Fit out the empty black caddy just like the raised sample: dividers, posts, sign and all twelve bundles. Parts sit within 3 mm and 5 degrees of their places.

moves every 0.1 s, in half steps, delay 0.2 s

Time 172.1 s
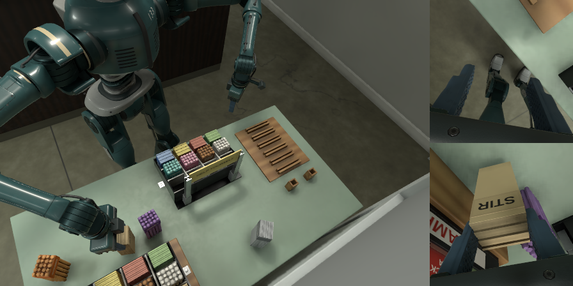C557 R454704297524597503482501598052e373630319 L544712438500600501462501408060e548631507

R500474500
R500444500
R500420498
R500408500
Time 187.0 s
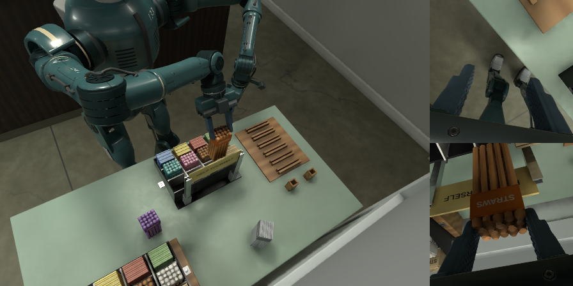C557 R523668366526586457586500551052e459602336 L544712438500600501462501408060e548631507

R500572500
R500578500
R500584500e518540504
R498588500e519540508
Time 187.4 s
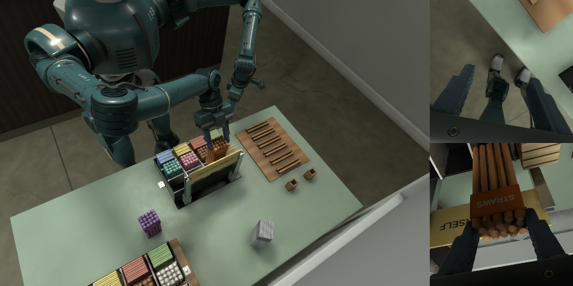C557 R523681365525586457586500550052e461608336 L544712438500600501462501408060e548631507

R498586500e518548506
R500578500e514550503
R500558500e510538503
R500538502e508522505
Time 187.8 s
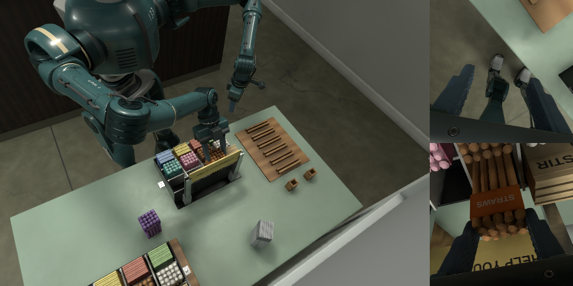C557 R523702365525586456586500550052e466620337 L544712438500600501462501408060e548631507

R500518500
hold
hold
R500500500500500500510
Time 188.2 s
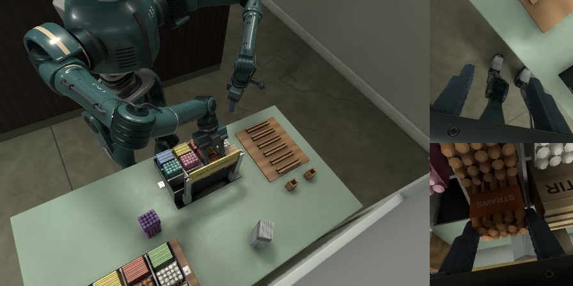C557 R523707365526586456586500551052e467623338 L544712438500600501462501408060e548631507

R500500500500500500508
hold
hold
R500484500
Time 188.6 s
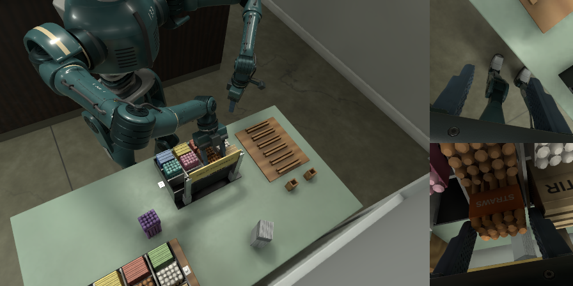C557 R523707365526586456586500551060e467623338 L544712438500600501462501408060e548631507

R498458500
R490432495
R475416486502498502500
R450424473506498503516
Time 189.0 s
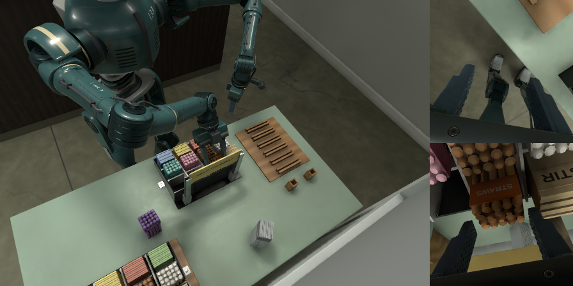C557 R522699365526586457586500551060e465618336 L544712438500600501462501408060e548631507

R426446458508498505500e421454446
R411470449509498507500
R405482442509496507500
R408488437509496507500
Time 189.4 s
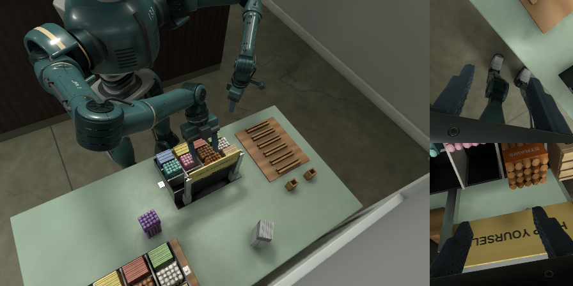C557 R511687358525589461585499552073e454611329 L544712438500600501462501408060e548631507

R411490429509496507500
R419490422509498507500e369504463
R426490416511498507500e370508477
R434488413511496507500
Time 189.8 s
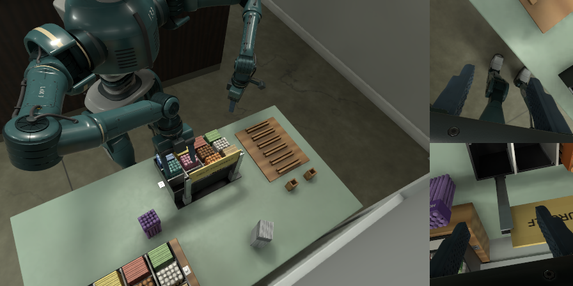C557 R490684342521592468584500555076e422609315 L544712438500600501462501408060e548631507

R443488408509496507500
R449500407507496507500
R455516409507496507500
R465542424505498507500
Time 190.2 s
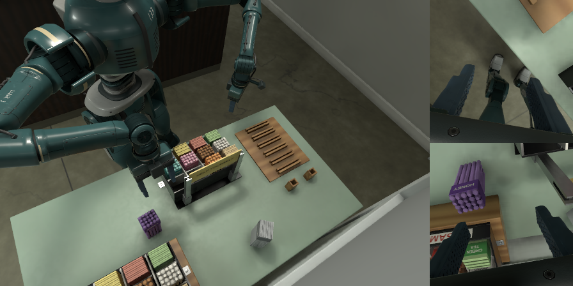C557 R478682325518595475582499557076e402613313 L544712438500600501462501408060e548631507

R479568452504498504500
R488574477
R495560491
R498536500
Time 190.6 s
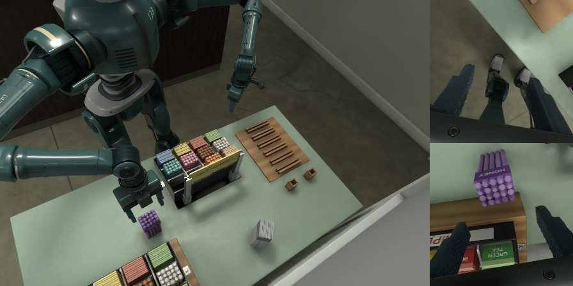C557 R472694311515597480581500559076e391621313 L544712438500600501462501408060e548631507

R500516502
hold
hold
R502516500
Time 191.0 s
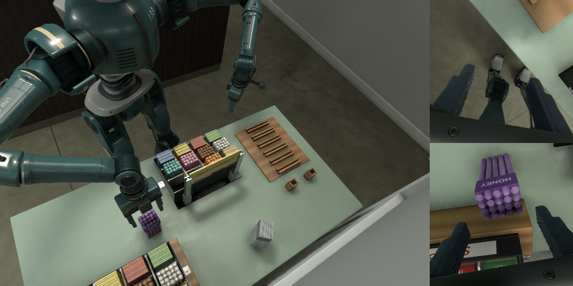C557 R471699311515597479581500558076e392622313 L544712438500600501462501408060e548631507

R502532500500502500500
R502542500e508522497
R500540500e506526497 Le502494498
R500534500
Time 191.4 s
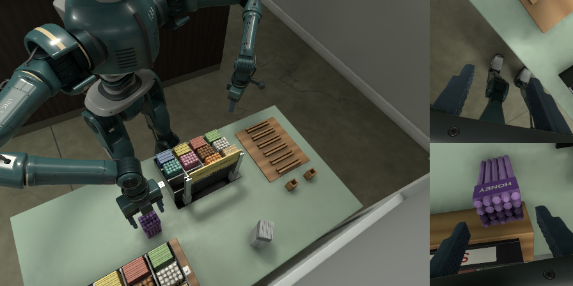C557 R472703311515597479582500558076e393623312 L544712438500600501462501408060e548631507

R500526500
R500516500
R500504500
hold
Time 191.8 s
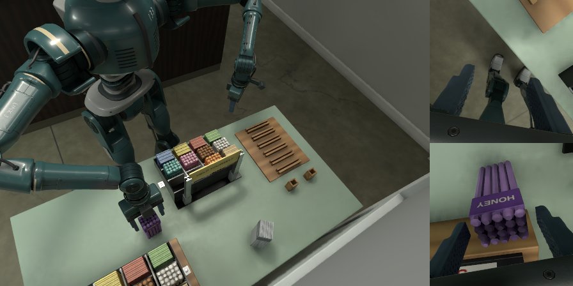C557 R472710311515597479582500558076e395627312 L544712438500600501462501408060e548630507

R500500500500500500472
R500500500
hold
hold
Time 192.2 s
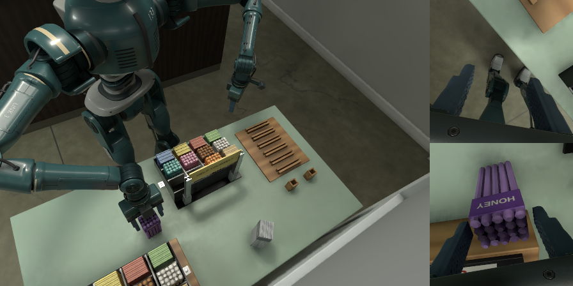C557 R472710310515597479582500558065e395627312 L544712438500600501462501408060e548630507

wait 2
R500498500
R500488500500500500495
R500476500
R500470500
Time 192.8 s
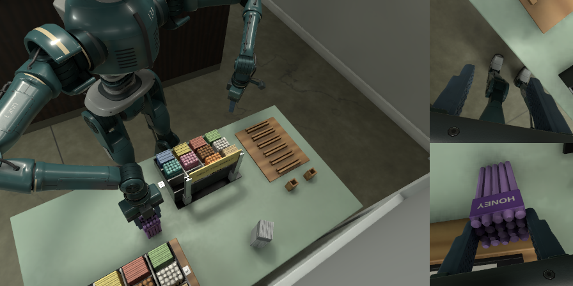C557 R472710311515597479582500558052e395627312 L544712438500600501462501408060e548630507

R500470500
R502480500
hold
hold
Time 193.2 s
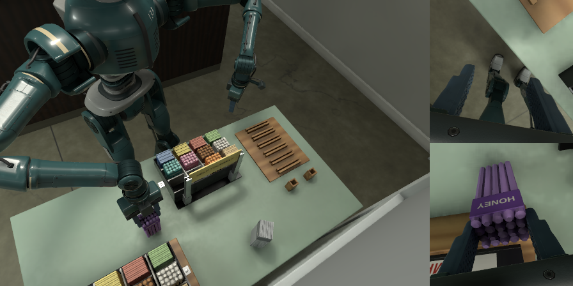C557 R471705311515597479582500558052e393626312 L544712438500600501462501408060e548630507

R500500500
R500496500
R500474500
R500446500
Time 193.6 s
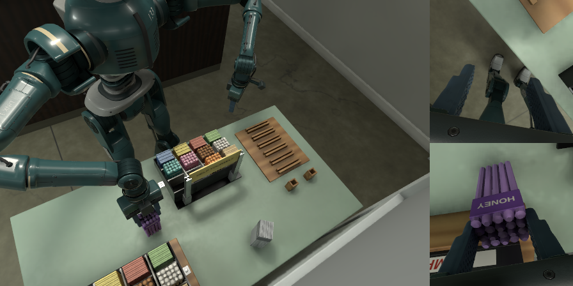C557 R472704311515597479582500558052e393625312 L544712438500600501462501408060e548630507

R502424504
R504416517
R513430548
R521450576500504500500e537472496
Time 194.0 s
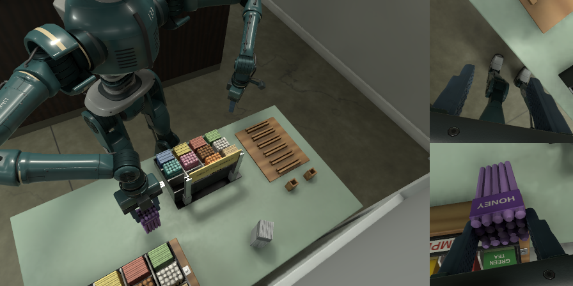C557 R472692311515597479582500558052e391624313 L544712438500600501462501408060e548630507

R527468593e563466496
R533478598500504502500
R543482595502504502500
R556480588502506500500
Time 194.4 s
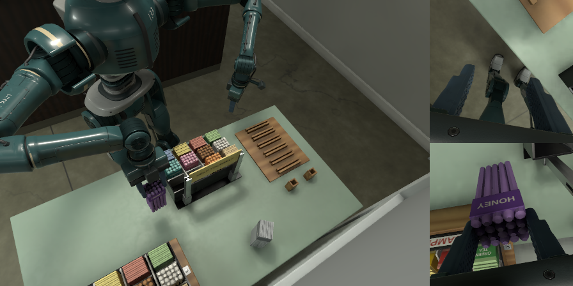C557 R476682328515597478583500556052e397618312 L544712438500600501462501408060e548630507

R571480575
R582480566500504500500e612470523
R589482557500504500500e611474533
R590486549500504498500e599484536
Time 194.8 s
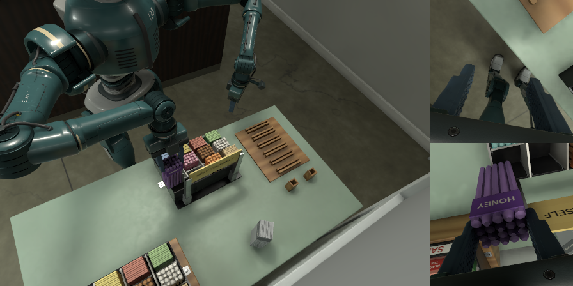C557 R489677346513597479585500553052e419612313 L544712438500600501462501408060e548630507

R573510537e577502530
R550536527500502498500
R523558512
R508572503
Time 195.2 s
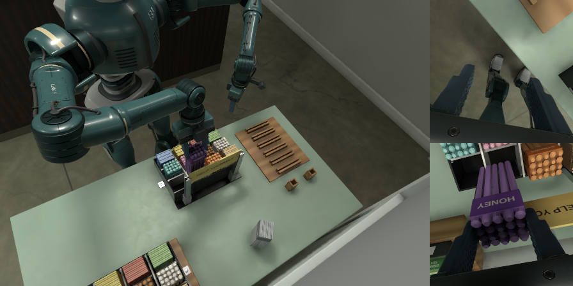C557 R507679356513597478586500551052e443610321 L544712438500600501462501408060e548630507

R500582498
R498584498
R498580500
R500572500e514534503
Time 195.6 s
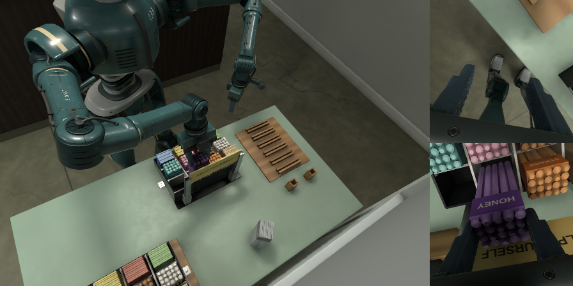C557 R508693356513597478586500551052e446616322 L544712438500600501462501408060e548630507

R500554500e510524503
R500536500e504516500
R498518500
hold
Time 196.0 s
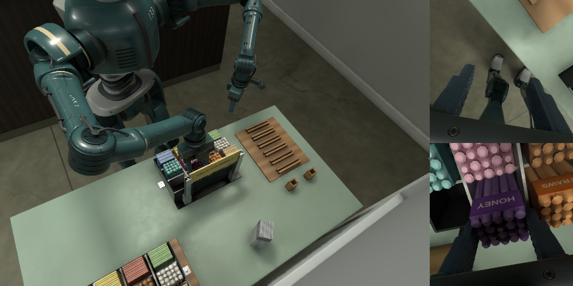C557 R508707356513597478586500551052e448624322 L544712438500600501462501408060e548630507

hold
R500500500500500500510
R500500500500500500508
hold
hold
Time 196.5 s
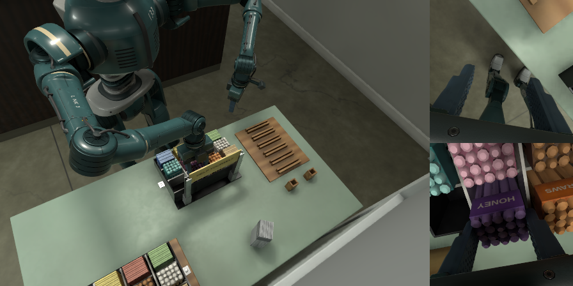C557 R508708356513597478586500551054e449625322 L544712438500600501462501408060e548630507

R500484500
R500458500
R502432500
R500414500
